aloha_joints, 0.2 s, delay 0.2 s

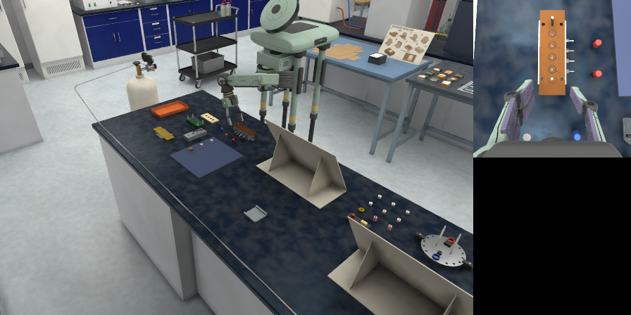R joints -68 113 81 136 77 100 24, 550 70 62, 0 37 -93, 100 -2 0, 66. Torso joints 610. Base. Camera 1719 1460 1027, -54 -63 -56, -76 65 0
[-1.193, 1.965, 1.420, 2.367, 1.339, 1.744, 0.419, 0.55, 0.610, 0.000, 0.000, 0.000]

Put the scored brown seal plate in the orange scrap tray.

[-1.188, 1.955, 1.448, 2.376, 1.363, 1.730, 0.409, 0.55, 0.610, 0.000, 0.000, 0.000]
